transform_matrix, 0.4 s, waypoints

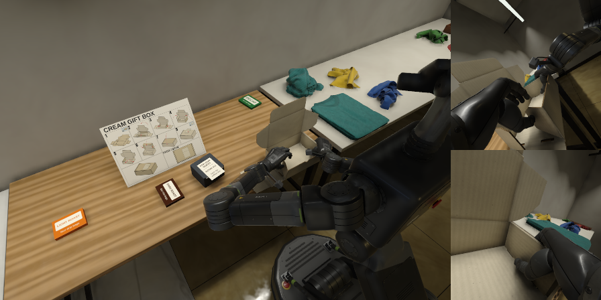R 427 -192 20, 58 -12 -80, 51 -72 48, 2, tips 25 31 123, 20 52 126, 4 43 123, -13 48 122, -27 49 109. L 398 19 73, 14 -64 -76, -17 74 -65, 37, tips 14 -21 124, 21 -72 125, 4 -73 126, -12 -73 122, -27 -75 109. Base. Camera -121 620 943, 61 -34 -72, -52 -85 -4
right matrix: 0.634 0.507 0.584 0.427 0.687 -0.716 -0.125 -0.192 0.354 0.480 -0.802 0.020; gripper: 0.002; thumb: 0.025 0.031 0.123; index: 0.020 0.052 0.126; middle: 0.004 0.043 0.123; ring: -0.013 0.048 0.122; little: -0.027 0.049 0.109
left matrix: -0.975 -0.169 0.144 0.398 -0.222 0.738 -0.638 0.019 0.002 -0.654 -0.757 0.073; gripper: 0.037; thumb: 0.014 -0.021 0.124; index: 0.021 -0.072 0.125; middle: 0.004 -0.073 0.126; ring: -0.012 -0.073 0.122; little: -0.027 -0.075 0.109
base: 0.000 0.000 0.000

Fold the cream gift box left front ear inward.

right matrix: 0.634 0.508 0.582 0.426 0.691 -0.711 -0.131 -0.192 0.348 0.485 -0.802 0.008; gripper: 0.000; thumb: 0.016 0.035 0.122; index: 0.020 0.042 0.123; ring: -0.013 0.047 0.122
left matrix: -0.998 -0.061 0.035 0.376 -0.071 0.838 -0.541 -0.012 0.003 -0.542 -0.840 0.070; gripper: 0.036; thumb: 0.014 -0.022 0.124
